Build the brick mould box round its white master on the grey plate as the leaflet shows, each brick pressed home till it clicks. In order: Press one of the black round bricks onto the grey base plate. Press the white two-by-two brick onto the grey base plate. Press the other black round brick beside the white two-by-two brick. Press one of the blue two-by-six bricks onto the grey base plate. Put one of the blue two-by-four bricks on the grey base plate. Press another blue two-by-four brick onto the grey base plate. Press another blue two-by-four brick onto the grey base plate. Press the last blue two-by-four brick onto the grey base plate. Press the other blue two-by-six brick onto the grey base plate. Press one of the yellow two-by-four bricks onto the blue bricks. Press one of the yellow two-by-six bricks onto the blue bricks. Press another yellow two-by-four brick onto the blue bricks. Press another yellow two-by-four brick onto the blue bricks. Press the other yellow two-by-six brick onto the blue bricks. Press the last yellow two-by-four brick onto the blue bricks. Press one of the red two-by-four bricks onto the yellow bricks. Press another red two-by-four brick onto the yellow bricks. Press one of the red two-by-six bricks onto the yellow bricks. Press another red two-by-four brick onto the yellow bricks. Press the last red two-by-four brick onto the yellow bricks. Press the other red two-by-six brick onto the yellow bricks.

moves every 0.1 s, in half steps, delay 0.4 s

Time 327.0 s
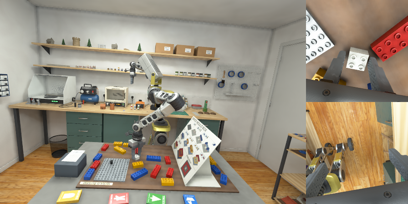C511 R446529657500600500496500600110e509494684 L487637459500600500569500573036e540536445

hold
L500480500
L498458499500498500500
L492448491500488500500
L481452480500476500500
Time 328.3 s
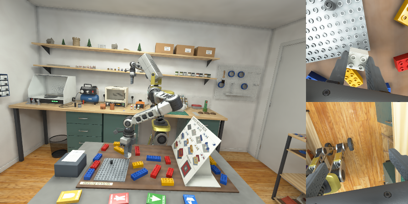C511 R445529657500600500496500600110e509494684 L470626442500600501531499595031e535538443

L482514482498480501500
L495512494499490502500
hold
hold
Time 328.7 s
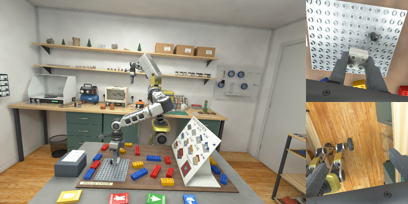C511 R445529657500600500496500600110e509494684 L458627430500600500501500600031e523541441

hold
L502510499
L502522499
L500524500
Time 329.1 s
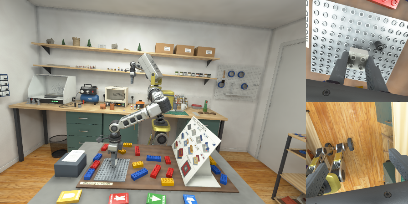C511 R446529657500600500496500600110e509494684 L458628429499600500497500600031e522541440

L498522499
L500516500
L500512500
L500510500
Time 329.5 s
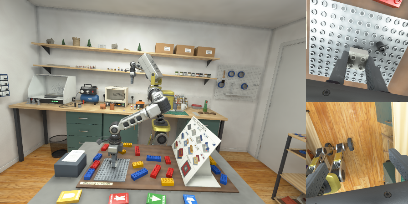C511 R445529657500600500496500600110e509494684 L458632429499600500497500600031e520541440

L500510500
L500514500501500498500
L500518500
L500518500
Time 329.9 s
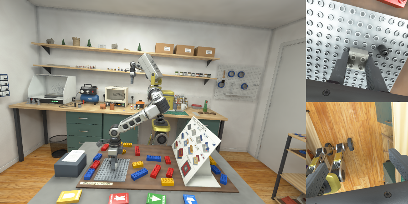C511 R446529657500600500496500600110e509494684 L458635429499600500497500600031e519542440

L502520501
hold
L502522501
hold
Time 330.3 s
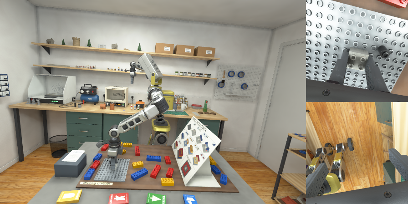C511 R446529657500600500496500600110e509494684 L458636429499600500497500600031e518542440

hold
L502524501
L502528501
L502532501
L502536501
hold
L502536501
hold
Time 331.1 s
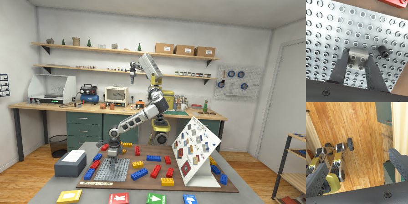C511 R446529657500600500496500600110e509494684 L458636429499600499497501600031e517542440

hold
L502522501
L502510501
L502506501
L500504500501500498510
L500502500501500498507
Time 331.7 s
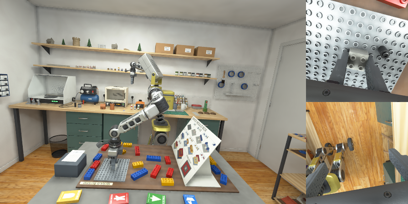C511 R446529658500600500496500600110e509494684 L458636429499600499497501600031e518542440

L500500500
hold
hold
hold
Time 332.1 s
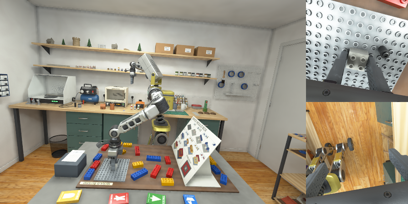C511 R446529657500600500496500600110e509494684 L458636429499600499497501600039e518542440

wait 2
L500480500
L502460499499502502500
L512452487495510503500e541496504
Re500504500 L526456470493520504500e552498507
L547472445489526507500e562492510
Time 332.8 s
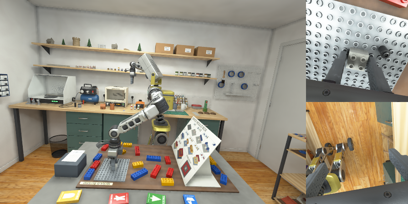C511 R445529657500600500496500600110e509494684 L458635429500600500497500600038e519542440

L564484425485530508500e567492514
L567484414487532509500
L560478409490536512500
L545472403497538512500
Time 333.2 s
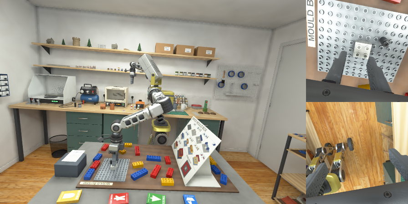C511 R445528657500600500495500600110e509495684 L462625424496600496507505600038e530540442

L528466398502538509500
L514472404505534506500e462518489
L508480415506528502500e442520485
L510482424506524502500
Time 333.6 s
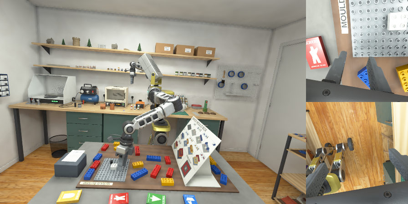C511 R446529657500600500496500600110e509494684 L476621405486598489531514594038e540540445

L512484433503520503500
L512488445501516502500
L510490465499510502500
L506492481498506501500
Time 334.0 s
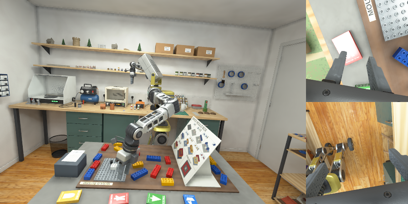C511 R446528657500600500496500600110e509494684 L479615385481598498552512585038e529543442

hold
hold
hold
hold
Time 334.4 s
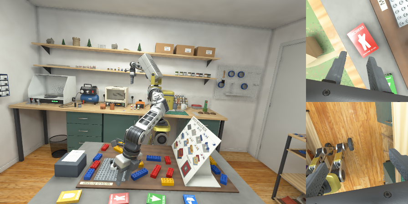C511 R445529657500600500496500600110e509495684 L481613375478598502560512579038e517543440

hold
B495500500
B485500500
B473500499
B461500498
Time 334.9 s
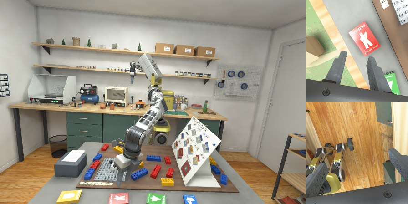C511 R446529657500600500496500600110e509495684 L481612374478598501561512578038e516543440

B451500498
B444500498
B440500498
B438500497
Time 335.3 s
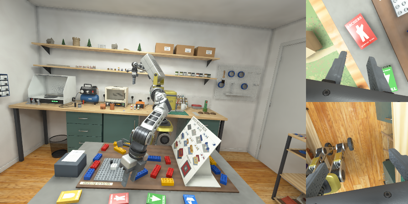C511 R456529657500600500496500600110e520494685 L491613375479598501561512578038e527543441

B438500497
B441500498
B446500498
B454501498
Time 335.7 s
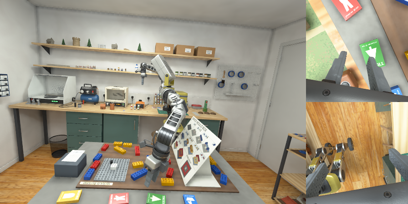C511 R484529659500600500497500600110e547494686 L517612376479598501562512578038e552543442

B463501498
B474500499
B486499500
hold
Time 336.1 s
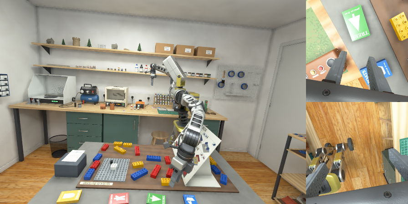C511 R509528660500600500497500600110e572495687 L540612377478598502562513577038e576543443

B500500500
B499501499
B497500500
B496500500
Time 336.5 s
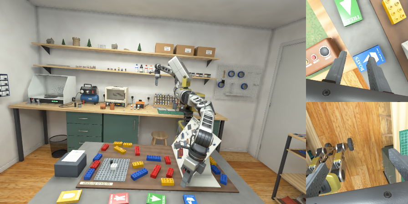C511 R517529661500600500497500600110e580495687 L547612378478598502562513577038e583543443

B495500500
B494500500
B494500500
B493500499
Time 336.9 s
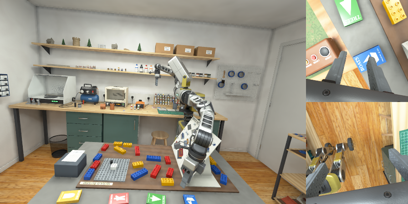C511 R517529661500600500497500600110e581495687 L548612378478598502562512577038e584543443

B492500499
B492500500
B492500500
B491500500
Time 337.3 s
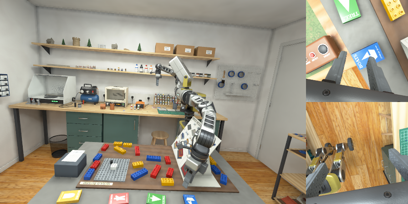C511 R520529661500600500498500600110e584495687 L550612378478598502562512577038e587543443

B490500500
B490500499
B490500499
B490500500
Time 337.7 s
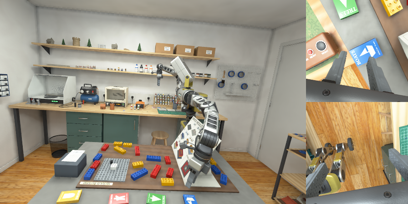C511 R524529661500600500498500600110e588495687 L554613378479598502562512577038e590543443

B490500500
B489500499
B489500499
B490500500
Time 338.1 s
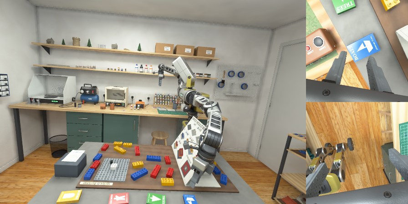C511 R528529661500600500498500600110e592495687 L558612378478598502563512577038e595543443

B490500500
B490500500
B490500499
B491500499
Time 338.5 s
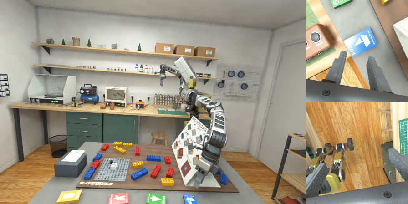C511 R533529661500600500498500600110e597495687 L563612378478598502563513577038e599543443

B492500500
B492500500
B493500500
B493500500
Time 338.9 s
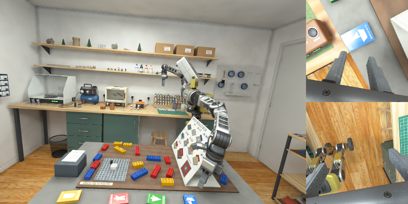C511 R538529662500600500498500600110e602495687 L566612378478598502563512577038e603543443

B494500500
B495500499
B496500499
B497500500
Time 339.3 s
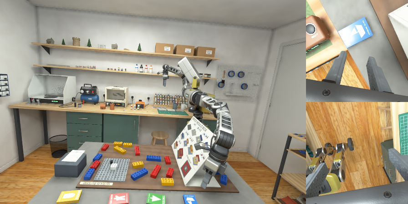C511 R541529662500600500498500600110e605495688 L570612378478598502563512577038e607543443

B497500500
hold
hold
hold
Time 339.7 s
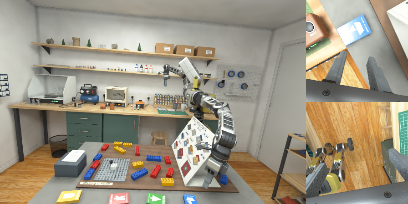C511 R543529662500600500498500600110e607495688 L571612379478598502563512577038e608543443

hold
hold
hold
hold
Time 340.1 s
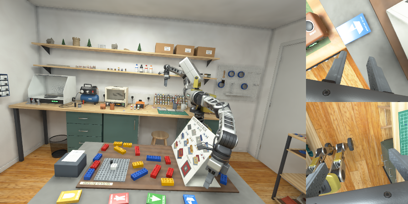C511 R544529662500600500498500600110e608495688 L572612379478598502563512577038e609543443

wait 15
B502500500
B503500500
B499500500
hold
B501500500
hold
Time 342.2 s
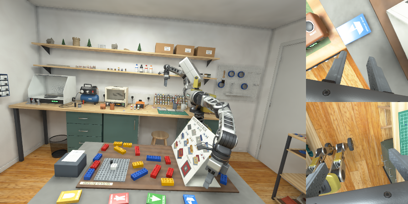C511 R543529662500600500498500600110e607495688 L571612379478598502563512577038e608543443

hold
L499484498498498499500
L502472494496494499500
L500488485493490496500
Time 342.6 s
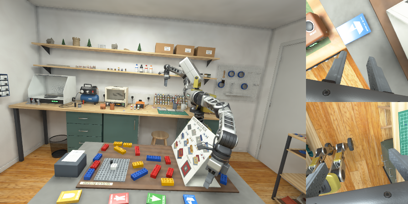C511 R543529662500600500498500600110e607495688 L571612379478598502563512577038e608543443

L498510479491486495500
L500516479493480496500
L501512484494478498500
L501508490494484498500
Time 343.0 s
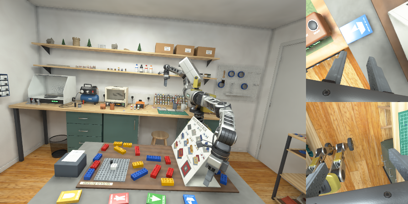C511 R543529662500600500498500600110e607495688 L571609377480598498560514579038e609543443

L501506496496490499500
hold
hold
L498500499
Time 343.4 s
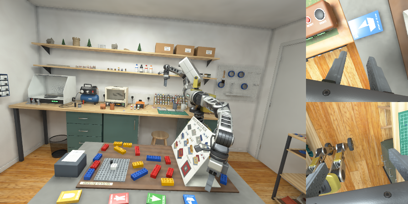C511 R543529662500600500498500600110e607495688 L571612374483598491548517586038e608543443

hold
L500500500
hold
hold
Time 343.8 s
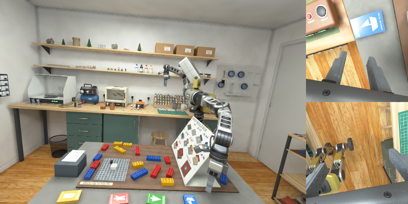C511 R543529662500600500498500600110e607495688 L571612373483598489547517587038e609543443

B500500505
B500500518
L502500499 B500500535
R499500498 B500500550
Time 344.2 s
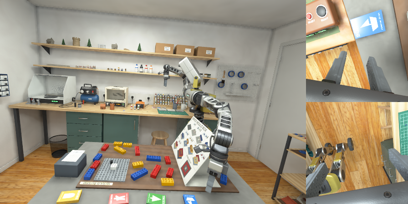C511 R543529662500600500498500600110e607495688 L571612373483598490547517587038e608543443

B500500559
L502500501 B500500561
L502500501 B500500556
B500500544
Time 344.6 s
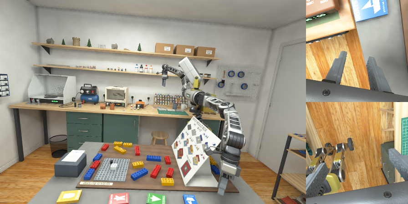C511 R535529654500600500489500599110e596494686 L591612369484598488538517591038e621543443

L498500499 B500500528
L496500501 B498500510
R501500502 L494500500 B491500495
B478500484
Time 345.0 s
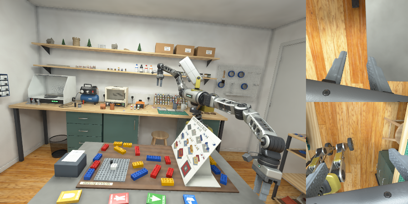C511 R522529638500600500472500596110e577494680 L626612368486598486522517596038e644543445

B464501475
R507498504 L506498502 B452501468
B445502464
L500498500 B442502463
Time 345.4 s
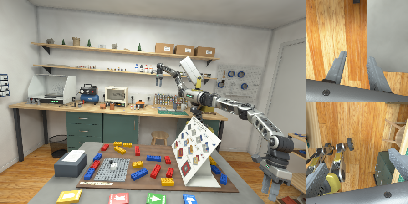C511 R526529640500600500472500596110e582494682 L629613369487598486523517596038e647543447

L498500499 B444502463
B449502466
B459501472
B471500481
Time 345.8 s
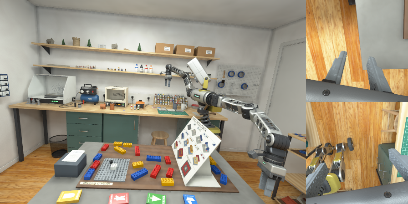C511 R557529656500600500483500598110e616495691 L630612375485598487532517593038e656543450

L498502499 B486500491
R494502498 L501502498
hold
L498500499
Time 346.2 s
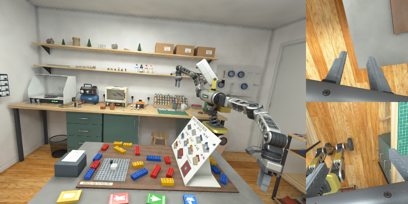C511 R584528666500600500491500600110e645495696 L631612380484598488540517590038e663543452

hold
hold
hold
L499502504500498500500
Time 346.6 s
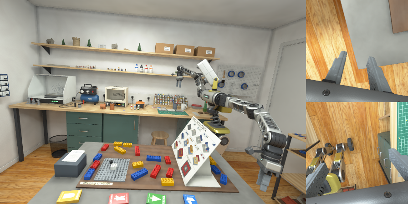C511 R583529666500600500491500600110e646495696 L631613379484598488541517590038e663543452

L498502520501492498500
L498502541501484498500
L498496564501476496500
L501490580502470494500
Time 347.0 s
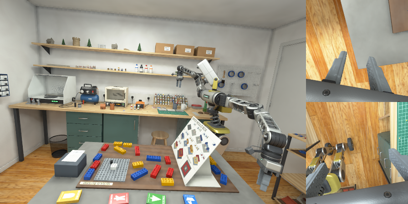C511 R584529666500600500491500600110e646495696 L631613380484598488540517590038e664543452

L504486593502464492500e572490523
L508484609503460490500e567490528
L509484617503458490500
L507488623505456491500
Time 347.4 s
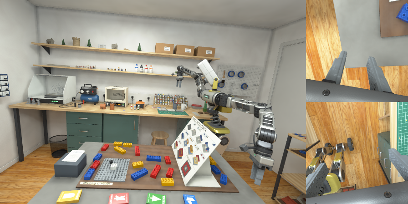C511 R584529666500600500491500600110e646495696 L631612393489599486525516596038e680541455

L501498625507458492500e525490514
L492512627509460492500e514494508
L486526625508462494500e500498500
L478534625507462496500e484504491
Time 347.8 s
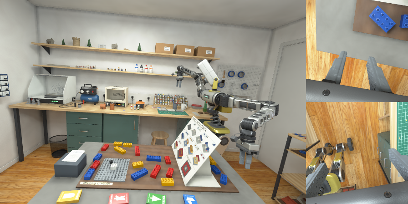C511 R584529666500600500492500600110e646495696 L633608418500599486495514599038e693538461

L470538623509464498500e472506483
L469542620508464500500e458508479
L464540616506462502500e451510475
L462536616503462503500
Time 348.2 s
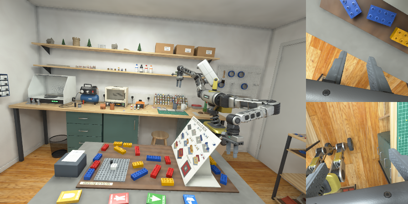C511 R584529666500600500491500600110e646495696 L630612445508599491466511594038e694537461

L460530613503460505500
L460526613502456507500
L459520609502454509500
L459518603500450508500
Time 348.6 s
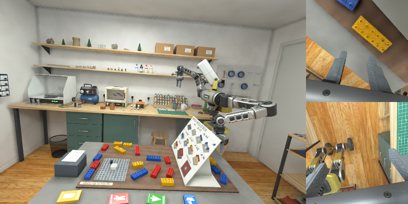C511 R584529666500600500492500600110e646495696 L622621471508600497442508581038e682539456

L467516584500450508500
L477512558500456506500
L488508532501466504500
L494506513501478502500
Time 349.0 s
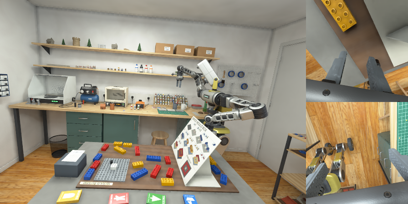C511 R584529666500600500491500600110e646495696 L613626495503600499418503557038e662543452

L498502501502490501500
hold
L500500500
hold
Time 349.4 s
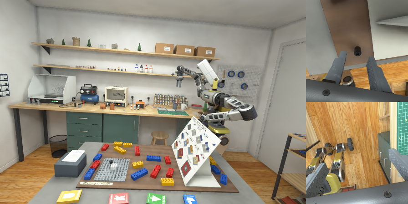C511 R584529666500600500491500600110e646495696 L610628504500600499406500534038e652546452

hold
L501516498
L501532498500498500500
L500536500
L498532499e481502501
L500524500
